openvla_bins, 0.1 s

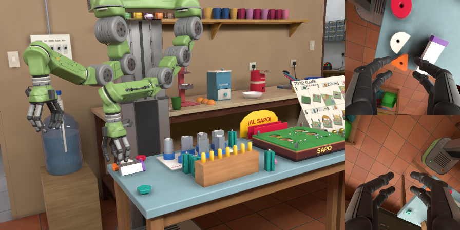R -445 43 1087, 5 98 20, 47 -20 86, 34, tips 19 -25 146, 18 25 146, -18 25 146, -18 -25 146. L -217 169 1186, 5 98 20, 71 11 -70, 47, tips 18 32 146, 18 -32 147, -18 -32 147, -18 32 147. Base. Camera 1236, -5 -98 -20

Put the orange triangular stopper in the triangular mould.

128 128 128 128 128 128 69 128 128 128 128 128 128 128 128 128 128 128 128 128 128 128 128 128 128 96 128 128 128 128 128 128 128 128 128 128 128 128 128 128 128
